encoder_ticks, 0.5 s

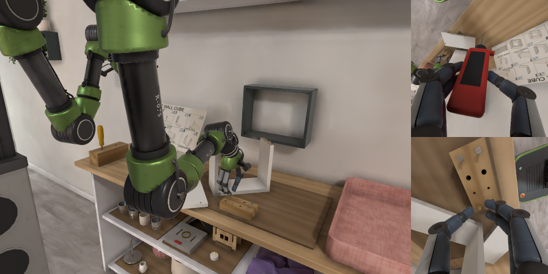R joints -10 1 100 -17 -64 -154, 530 -173 854, 0 0 -100, -97 25 0, 18, tips 0 -18 145, 12 17 147, -12 17 147. L joints 15 17 140 0 -113 -138, 503 271 1175, 29 -37 -88, 70 71 -7, 35, tips 0 19 141, 12 -33 148, -12 -32 148. Torso joints 685. Base. Camera -209 -552 1314, 79 53 -30, 56 -83 1
1937,2054,3188,1857,1316,299,18,0,-18,145,12,17,147,-12,17,147,2219,2243,3636,2053,766,473,35,0,19,141,12,-33,148,-12,-32,148,685,0,0,2048

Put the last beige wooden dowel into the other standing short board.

1943,2051,3170,1859,1338,297,18,0,-18,145,12,17,147,-12,17,147,2219,2244,3636,2053,764,473,20,0,-13,121,12,2,136,-12,1,137,685,0,0,2048
